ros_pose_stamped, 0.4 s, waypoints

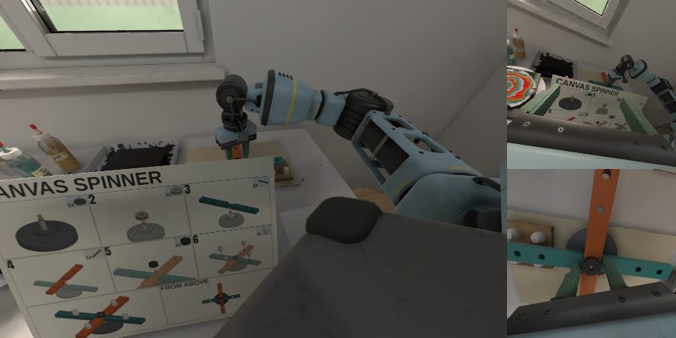R 541 -311 81, -1 0 -100, 22 98 0, 42. L 432 125 351, 57 -72 -39, -70 -68 21, 110. Base. Head -43 43. Camera 201 -57 430, 53 -51 -68, -69 -73 0
right_pose: {position: {x: 0.5406, y: -0.3111, z: 0.0807}, orientation: {x: -0.109, y: -0.994, z: -0.002, w: 0.003}}
right_gripper: {position: 0.0423}
left_pose: {position: {x: 0.4319, y: 0.1255, z: 0.3509}, orientation: {x: 0.789, y: -0.274, z: 0.466, w: 0.293}}
left_gripper: {position: 0.1100}
base: {forward: 0.0000, left: 0.0000, turn_left: 0.000}
head: {pan: -0.759, tilt: 0.744}

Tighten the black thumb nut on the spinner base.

right_pose: {position: {x: 0.5408, y: -0.3112, z: 0.0805}, orientation: {x: 0.082, y: -0.997, z: -0.002, w: 0.003}}
left_pose: {position: {x: 0.4319, y: 0.1256, z: 0.3509}, orientation: {x: 0.789, y: -0.274, z: 0.466, w: 0.293}}
base: {forward: -0.0001, left: 0.0000, turn_left: 0.000}
